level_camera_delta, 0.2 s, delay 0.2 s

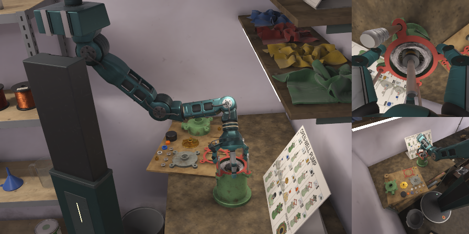R 151 883 1212, 1 100 1, 0 -1 100, 123, tips 0 -67 153, 61 35 153, -61 35 153. Base. Camera 1041, -4 47 88, 100 8 0

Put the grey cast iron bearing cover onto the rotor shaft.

R500489500500500500505t500497500i501501500m499501500 B500500500
